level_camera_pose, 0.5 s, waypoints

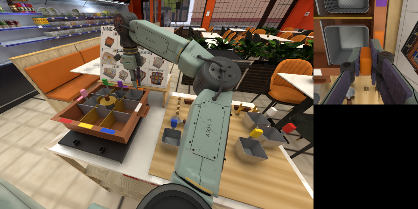R -109 273 481, 0 100 0, 25 0 97, 13. Base. Camera 1343, 0 65 76, 100 0 0
R473568370500600500525500597013 B500500500

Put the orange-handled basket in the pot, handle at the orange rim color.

R473574370500600500526500597024
